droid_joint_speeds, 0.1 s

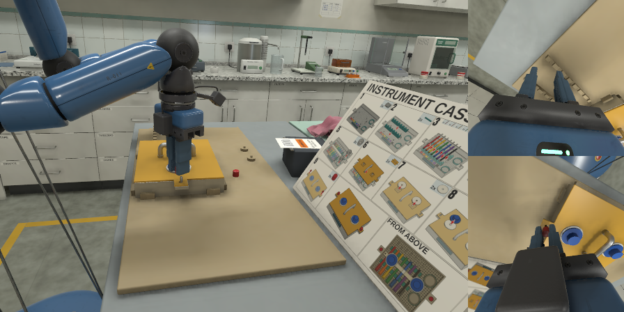R joints -12 3 110 0 -112 159, 433 -142 90, 0 1 -100, -54 84 0, 15. L joints 19 6 103 0 -108 -163, 446 340 70, 0 0 -100, 58 -82 0, 35. Torso joints 783. Base. Camera 395 -731 355, 23 90 -38, 97 -23 6

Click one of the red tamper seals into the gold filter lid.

[0.01, -0.01, 0.00, 0.00, 0.01, -0.01, 1.00, 0.00, 0.00, 0.01, 0.00, 0.00, 0.00, 0.62, 0.000, 0.000, 0.000, 0.00]
